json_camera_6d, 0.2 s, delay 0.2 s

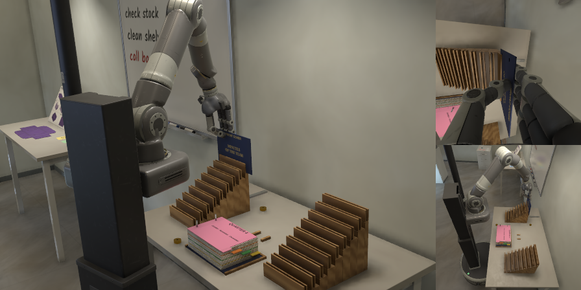R 23 -49 2106, 28 87 42, 78 -46 43, 0, tips 0 -5 173, 30 15 190, 0 14 190, -30 19 191. Base. Camera 861, -6 -96 -28
{"arm": {"position": [0.023, -0.049, 2.106], "rotation": [-0.560, -0.204, 0.803, 0.780, -0.457, 0.428], "gripper": 0.000, "thumb": [0.000, -0.005, 0.173], "index": [0.030, 0.015, 0.190], "middle": [0.000, 0.014, 0.190], "ring": [-0.030, 0.019, 0.191]}, "base": [0.000, 0.000, 0.000]}

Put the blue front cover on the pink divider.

{"arm": {"position": [0.022, -0.055, 2.104], "rotation": [-0.562, -0.203, 0.802, 0.778, -0.460, 0.429], "gripper": 0.000, "thumb": [0.000, 0.001, 0.170], "index": [0.030, 0.011, 0.190], "middle": [0.000, 0.012, 0.190], "ring": [-0.030, 0.018, 0.191]}, "base": [0.000, 0.000, 0.000]}
